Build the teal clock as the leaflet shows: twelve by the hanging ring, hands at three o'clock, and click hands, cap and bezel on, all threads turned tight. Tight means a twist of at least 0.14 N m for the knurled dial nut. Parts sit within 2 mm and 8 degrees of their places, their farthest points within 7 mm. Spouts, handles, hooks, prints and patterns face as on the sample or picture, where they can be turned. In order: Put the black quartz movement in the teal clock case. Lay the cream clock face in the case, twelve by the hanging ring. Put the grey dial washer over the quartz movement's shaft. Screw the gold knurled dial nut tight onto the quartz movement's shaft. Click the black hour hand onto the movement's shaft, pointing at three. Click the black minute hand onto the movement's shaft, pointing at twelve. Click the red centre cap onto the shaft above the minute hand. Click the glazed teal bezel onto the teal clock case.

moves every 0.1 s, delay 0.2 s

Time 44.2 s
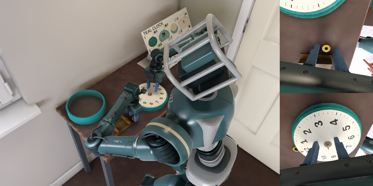C547 R518765504486597479584500445040e596697537 L491773458500600500557500418036e457730392

R514501510489509509500
R513501509489509509500
R512501508491509508500
R510501507493507507500
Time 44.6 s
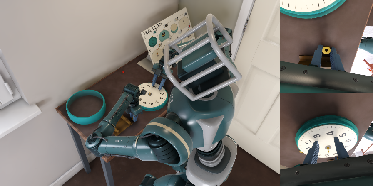C547 R525765509468588466575501434040e615698533 L491775458500600500557500418021e457730392

R507502505494504505500
R504504503496503503500
R502505501
R501506500
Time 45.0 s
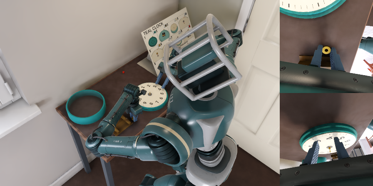C547 R529766512455580460568501426040e624697529 L491775458500600500557500418021e457730392

R500506500
R500506500
hold
hold
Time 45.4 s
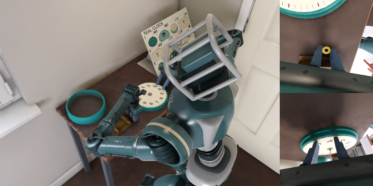C547 R530767512454579459567500425039e625697529 L491775458500600500557500418021e457730392

hold
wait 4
L499493501
L500485502
L502476505
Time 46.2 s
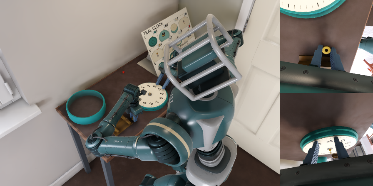C547 R530768512453578459567501425039e625697529 L491775458500600500557500418021e457730392

L506471510500499500500
L513476524500498500500
L521484537499498500500
L525489543499498500500
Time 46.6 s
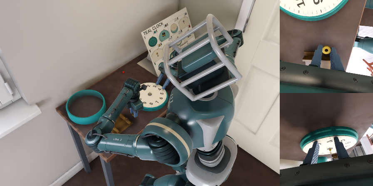C547 R530768512453578459567501425039e625697529 L492765460500600501557500418021e457727396

L525491543500497500500
L524494544501497501500e527487538
L524497543501498501500e529486536
L521502538501498500500e528490530
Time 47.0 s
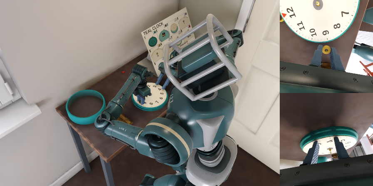C547 R530768512453578459567501425039e625697529 L502759477500600499560499420021e466723414

L518507532501498500500
L512508523
L507507515501499500500
L503504508
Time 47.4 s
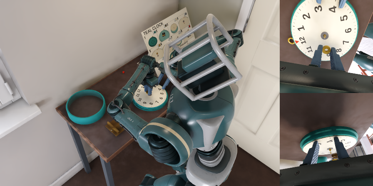C547 R530768512453578459567501425039e625697529 L512760494500600499563500422021e479718428

hold
hold
hold
L499506500
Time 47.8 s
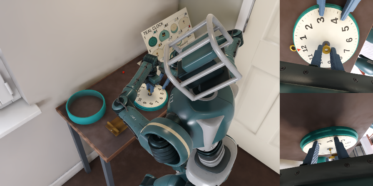C547 R530767512453578459567501425039e625697529 L514761498500600500563500423021e483718430

L499512500
L499513501
L499512501
L500507501500497500500
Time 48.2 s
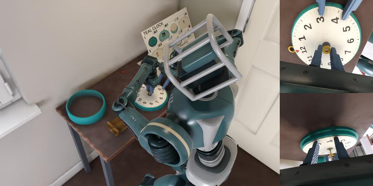C547 R530767512453578459567501425039e625697529 L513765498500600500563500423021e483719430

L500503501500494500500
L500501500500493500500
L500501500500492500500
L500502500500492500500
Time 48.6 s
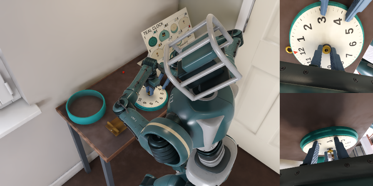C547 R530767512453578459567501425039e625697529 L513767498500600500568500426021e483721430

L500502500500493500500
L500502500500493500500
L500502501499493500500
L499502501
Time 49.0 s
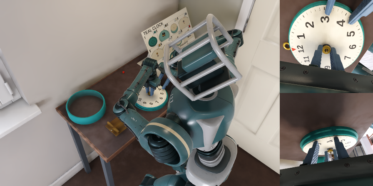C547 R530767512453578459567501425039e625697529 L513768498500600500576501435021e484722429

L499501501500498500500
hold
hold
hold
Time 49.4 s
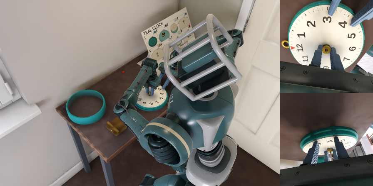C547 R530767512453578459567501425039e625697529 L513768498500600500579500439021e484722430

L500501500500504500500
L500501500500522500500e496494500
L500501500501542500500
L499501500501551500500
L499501500501552500500
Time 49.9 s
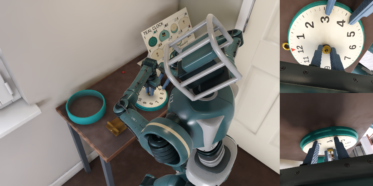C547 R530767512453578459567501425039e625697529 L513768498500600500570500429021e483721430

L500501500501552500500e495490501
L500501501501552500500
L500501501500552500500
L500501501501552500500
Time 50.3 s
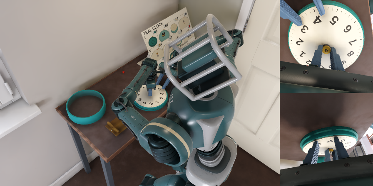C547 R530767512453578459567501425039e625697529 L513768498500600500500500400021e482717430

L500501500501553500500
L500501500501553500500e496492500
L500501501501552499500
L500501501500552499500
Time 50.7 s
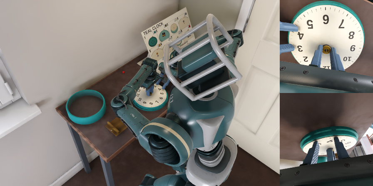C547 R530767512453578459567501425039e625697529 L513768498500600500429500430021e481715431

L500501501500552499500
L500501500501552499500
L500501500501553499500e497493500
L500501500501553499500
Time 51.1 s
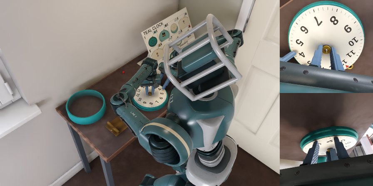C547 R530767512453578459567501425039e625697529 L513768498499600499400499501021e480712431

L500501500500552500500
L500501500500552500500
L500501500500552500500
L499501500500553499500e498494500
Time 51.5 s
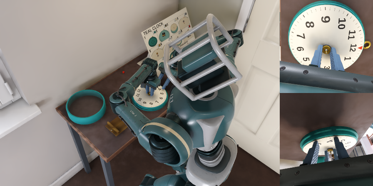C547 R530767512453578459567501425039e625697529 L513768498499600501430499572021e479710431

L499501500500553500500
L499501500500552500500
L499501500500552500500
L499501500500552500500
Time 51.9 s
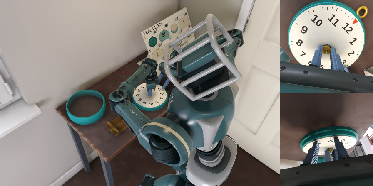C547 R530767512453578459567501425039e625697529 L513768498500600501503499600021e479708431

L499501500500552500500e500495501
L499501500500553500500
L499501500501553500500
L500501500501552500500
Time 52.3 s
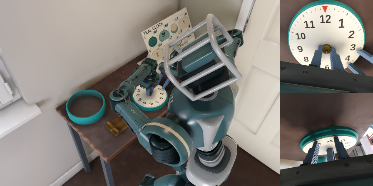C547 R530767512453578459567501425039e625697529 L513768498500600500572500569021e479706432

L499501500500552500500e499497499
L499501500500549500500
L499501500500531500500
hold
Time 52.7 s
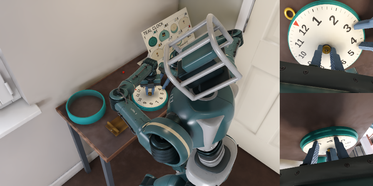C547 R530767512453578459567501426039e625697529 L513768498500600500600500497021e479705432

hold
hold
L499501500500500499510
L499501500500500499508
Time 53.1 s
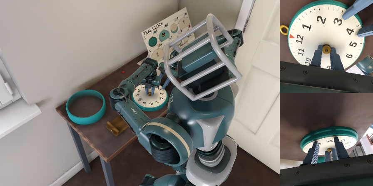C547 R530767512453578459567501426039e625697529 L513768498499600500595501469021e479705432

L500501500500499500500
hold
L500500501500488500500
L500500501500468500500e499499499
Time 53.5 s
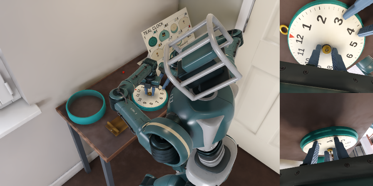C547 R530767512453578459567501425039e625697529 L513768498500600500595500470029e479705432

L500500501499453500500
L500500500499448500500
L500501500500448500500
L499500501500448500500e499501499
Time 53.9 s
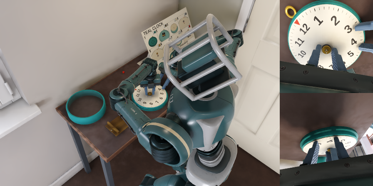C547 R530767512453578459567501425039e625697529 L513768498500600500598500521029e479705432

L500500501499448500500
L500500500499448500500
L500501500499448500500
L500501500499448500500e501501501
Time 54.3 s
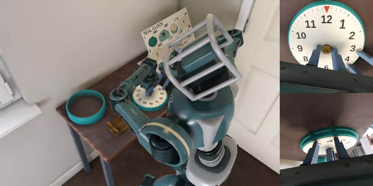C547 R530767512453578459567501425039e625697529 L513768498500600500555500584029e479707431

L500500501500448501500
L500500501500448501500
L500501500499448500500
L500500500499448499500
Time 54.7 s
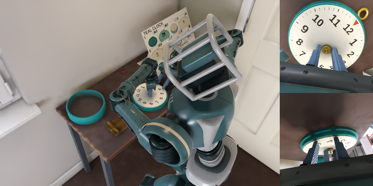C547 R530767512453578459567501425039e625697529 L513768498499600500479499598029e479708431

L500500501499448500500e501502500
L499500501500448500500
L500501501500449500500
L500501500499448500500
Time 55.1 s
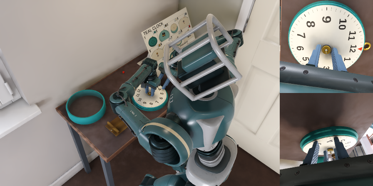C547 R530767512453578459567501425039e625697529 L513768498500600500416500555029e480710431

L500500500499448500500
L500500500499448500500e501504499
L499501501499448500500
L500501501500448500500
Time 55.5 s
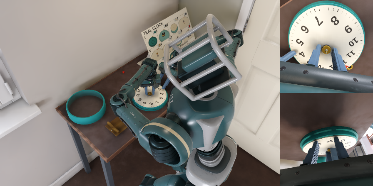C547 R530767512453578459567501425039e625697529 L513768498500600500402500480029e480713431

L500500500500448500500
L500500500499448500500e501504499
L500500500499448500500
L500500501499449500500
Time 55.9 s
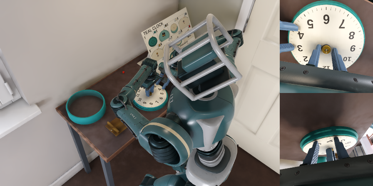C547 R530767512453578459567501425039e625697529 L513768498500600500445500416029e481715430

L500501501500449500500
L500501501500448500500
L499500500499448500500e502505499
L500500500499448500500
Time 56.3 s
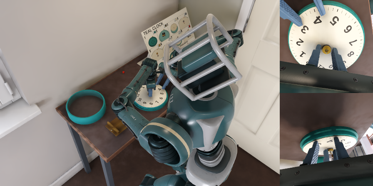C547 R530767512453578459567501425039e625697529 L513768498500600500520500402029e482718430

L500500501500460500500
L500501501500481500500
L500501500
hold
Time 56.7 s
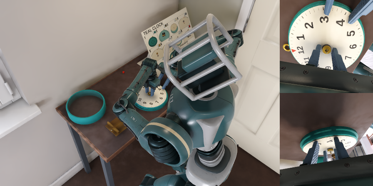C547 R530767512453578459567501425039e625697529 L513768498500600500575500434029e483721429

L500500500500500500500
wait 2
L500501501500500500487
L500501501500504500500
L500501500500522500500
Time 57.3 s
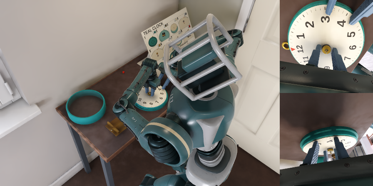C547 R530767512453578459567501425039e625697529 L513768498500600500576500435029e483721429

L499501500500541500500
L499501500500550500500e495490501
L499501500500552500500
L500501500501552500500
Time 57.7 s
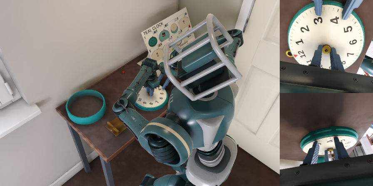C547 R530767512453578459567501425039e625697529 L513768498500600500552500414021e483720430

L500501500501552500500
L500501500501552500500e496491501
L500501500500552500500
L499501500500552500500
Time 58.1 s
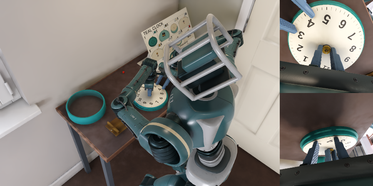C547 R530767512453578459567501425039e625697529 L513768498500600500476500403021e481717430

L500501500501552500500
L500501500501552499500
L500501500500552499500e498493501
L500501500500552500500
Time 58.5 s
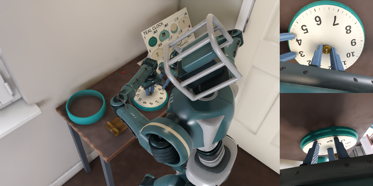C547 R530767512453578459567501425039e625697529 L513768498500600500414500448021e480713431

L500501500500552500500
L499501500500552499500
L499501500500552499500e498494500
L499501500500552500500
